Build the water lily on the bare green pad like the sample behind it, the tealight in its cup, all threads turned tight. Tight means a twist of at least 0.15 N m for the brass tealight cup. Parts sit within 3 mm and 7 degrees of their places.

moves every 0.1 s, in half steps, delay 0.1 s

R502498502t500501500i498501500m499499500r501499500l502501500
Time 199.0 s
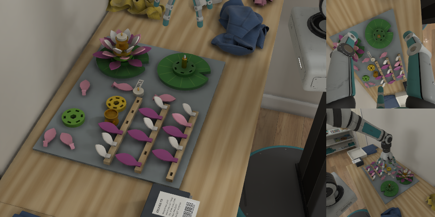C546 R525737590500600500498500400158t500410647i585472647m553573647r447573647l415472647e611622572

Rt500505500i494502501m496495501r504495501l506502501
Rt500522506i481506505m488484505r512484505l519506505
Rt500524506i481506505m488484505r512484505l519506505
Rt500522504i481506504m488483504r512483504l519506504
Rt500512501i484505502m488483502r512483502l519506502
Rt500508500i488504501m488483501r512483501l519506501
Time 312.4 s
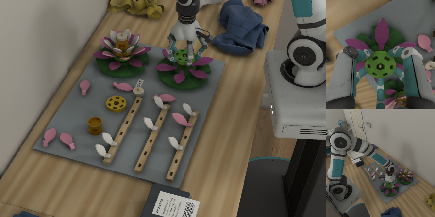C546 R529793600501600498400501507071t500456646i541486646m525535646r474535647l459486646e590657566

R502522500
R502520500
R502520500
R502520500
R502514500
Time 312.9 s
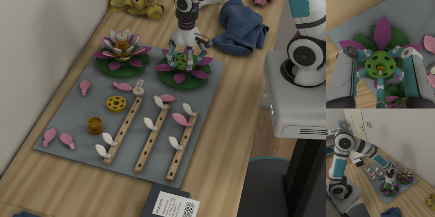C546 R530799600501600498400502507071t500456646i541486646m525535646r474535647l459486646e586659568

R502506500
R502504500
hold
hold
hold
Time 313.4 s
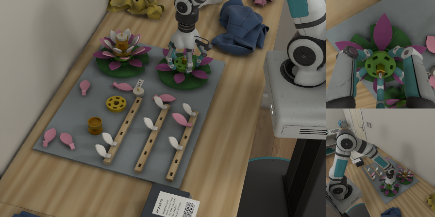C546 R530801600501600498400501507071t500456646i541486646m525535646r474535647l459486646e585659569

Rt500506499i491502498m495493498r505493498l509503498
Rt500502499i497501499m498498499r502497499l503501499
Rt500499500i501500500m500501500r500501500l499500500
hold
Rt500499500i501500500m501500500r500501500
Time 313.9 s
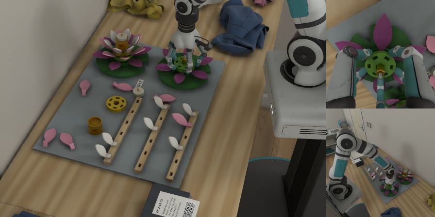C546 R530801600501600498400501507074t500455646i543486647m526536646r474536647l457486647e585659569

Rt500499500m501501500r499501500l499500500
Rt500497500i503499500m502502500r498502500l497499500
Rt500497500i503499500m502503500r498503500l496499500
Ri503499500m502503500r498503500
hold
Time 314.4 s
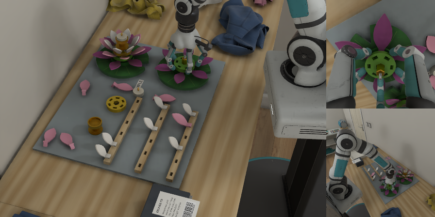C546 R530801600501600498400502507079t500452646i545485647m528538646r472538647l454485647e585659569

hold
R502486502
R500470500i501500500
R498448496
R493432491
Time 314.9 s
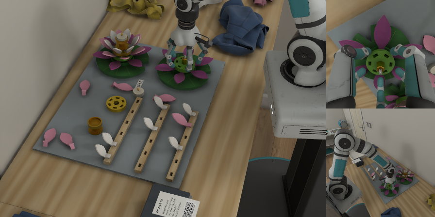C546 R529797600501600498400501507082t500451646i546485646m529540646r471539647l453485647e587658568

R475440472500502500500
R455458450500504500500t500499500
R433478428500506500500
R418492415500506500500
R413498410500506500500
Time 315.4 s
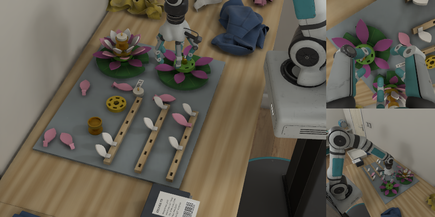C546 R517785587501600499401501511082t500451646i547485646m529540646r471539647l453485647e590656561

R413500410500508502500
R415500407498508502500
R415498407498508502500
R413498410500508502500
R415500409500508500500
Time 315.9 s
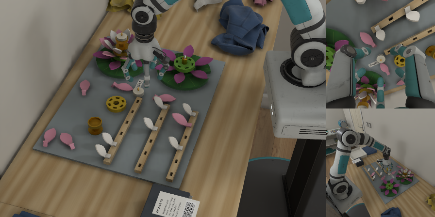C546 R493785562501600499402501518082t500450646i547485646m529540646r471539647l453485647e576662555

R415500409498506500500
R413498410498506502500
R413498410498508502500
R415498409500508502500
R416498411500508502500
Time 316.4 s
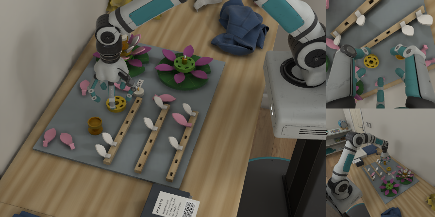C546 R469785536501600500403502525082t500450646i547485646m529540646r471539647l453485647e560673545

R416502411500508502500
R420514417498506502500
R425526423498506502500
R436542434
R449562446500504502500
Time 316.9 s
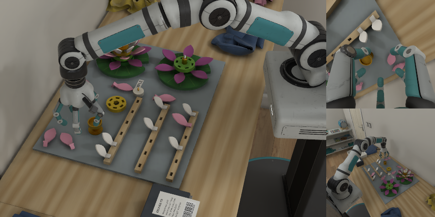C546 R445791511502600500405501531082t500450646i547485646m529540646r471540647l453485647e541702532

R467558467
R487540487
R498518498
R502504502498500502500
R502498502
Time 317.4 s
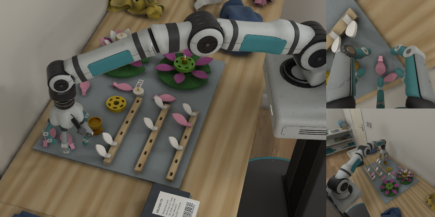C546 R440801506501600500405501533082t500450646i547485646m529540646r471540647l453485647e537715529

hold
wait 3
R502496504
hold
hold
hold
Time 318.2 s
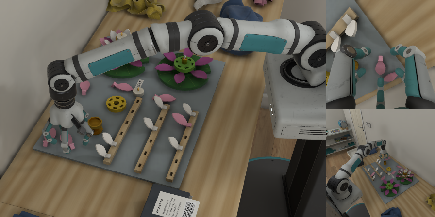C546 R440801507500600500405501533082t500450646i547485646m529540646r471540647l453485647e537715530

Rt500513500i488504500m493491501r489515500l511504501
Rm495494502r489516500l507503502
Rm495493502r489516499l508502502
Rm495493502r492511500l508502502
Rm494492501r494508500l510503501
Rm494491499r496506500l511504499
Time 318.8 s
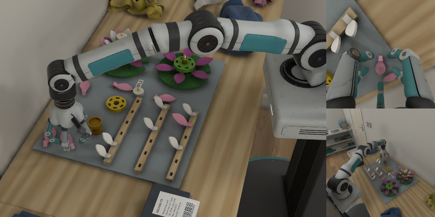C546 R440801507500600500405501533082t500463646i535489646m522531649r458558647l463488649e537715530

Rm493489498r496506500l513504498
Rm493489497r496505500l512504497
Rr496505500
Rm497496499
hold
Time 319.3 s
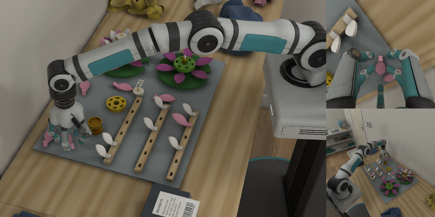C546 R440801507500600500405501533078t500463646i535489646m513517647r452567647l479493647e537715530

hold
R504510502500502502500
R506520501
R504524502500500502500
R502522502
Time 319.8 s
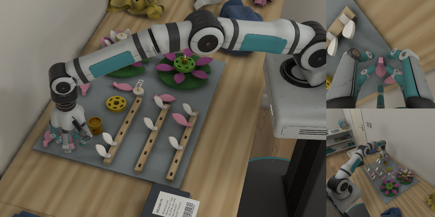C546 R440805507500600500406500533078t500463646i535489646m512517647r451568647l480493646e537715529

R502518502
R502512502
R502506502
R502502502
hold
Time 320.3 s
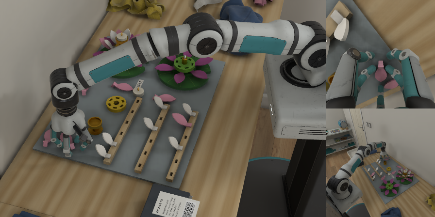C546 R440809507499600500406499533078t500463646i535489646m512517647r451568647l480493646e536717529

hold
hold
Rm496495500l506502500
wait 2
Rl503501500
hold
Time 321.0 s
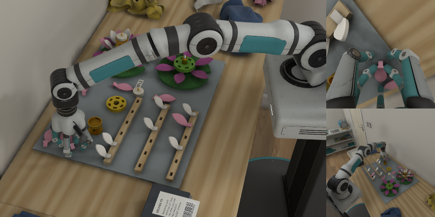C546 R440809507499600500406499533075t500463646i535489646m509512647r451568647l485495647e536717529

Rm498498499l503501499
Rm497497499l504502499
Rm497496499
Rm496496498l504502498
Rm496496497l504502498
Rm496496496l504502497
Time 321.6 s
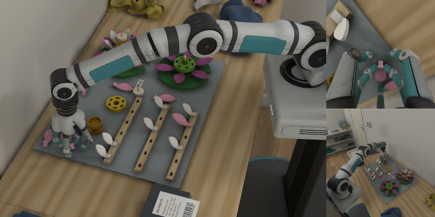C546 R440809507499600500406499533074t500463646i535489646m509512648r451568647l487495647e536717529

hold
R502496502
R504484504
R511470511
R529446528498504500500
